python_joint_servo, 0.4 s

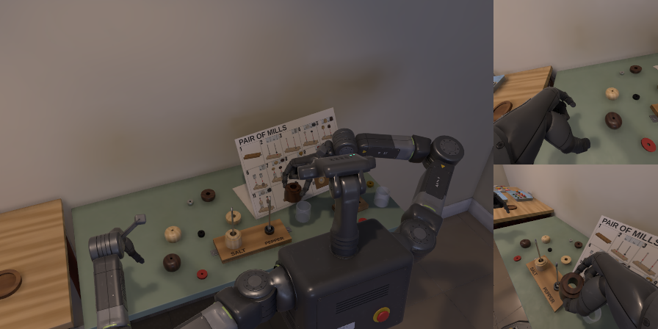R joints 116 53 -89 122 -80 52 -127, 411 -53 203, -23 41 -88, 88 48 0, 33, tips 15 12 124, 15 76 125, 6 45 63, -10 42 56, -22 42 51. L joints 92 110 -68 115 102 -62 30, 372 473 174, 11 -37 -92, -96 -30 0, 47, tips 15 -4 124, 15 -89 125, 7 -43 74, -10 -40 66, -21 -39 59. Torso joints 202. Base. Camera -531 452 1164, 73 -27 -63, -36 -93 -2
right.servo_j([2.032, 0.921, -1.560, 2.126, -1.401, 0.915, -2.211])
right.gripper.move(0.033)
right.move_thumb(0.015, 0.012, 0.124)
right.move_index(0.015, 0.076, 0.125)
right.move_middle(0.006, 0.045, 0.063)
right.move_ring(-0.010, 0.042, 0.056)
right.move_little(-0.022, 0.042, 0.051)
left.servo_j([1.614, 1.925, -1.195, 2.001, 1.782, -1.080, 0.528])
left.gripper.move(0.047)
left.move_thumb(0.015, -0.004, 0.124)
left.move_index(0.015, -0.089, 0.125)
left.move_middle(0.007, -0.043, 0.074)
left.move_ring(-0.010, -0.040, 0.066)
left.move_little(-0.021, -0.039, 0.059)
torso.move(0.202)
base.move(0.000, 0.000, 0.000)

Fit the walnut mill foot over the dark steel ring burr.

right.servo_j([2.077, 0.681, -1.524, 1.951, -1.329, 0.937, -2.222])
right.gripper.move(0.018)
right.move_thumb(0.016, 0.028, 0.123)
right.move_index(0.017, 0.061, 0.122)
right.move_middle(0.006, 0.044, 0.063)
right.move_ring(-0.010, 0.043, 0.056)
right.move_little(-0.021, 0.042, 0.051)
left.servo_j([1.614, 1.925, -1.195, 2.002, 1.781, -1.079, 0.529])
left.move_index(0.015, -0.090, 0.125)
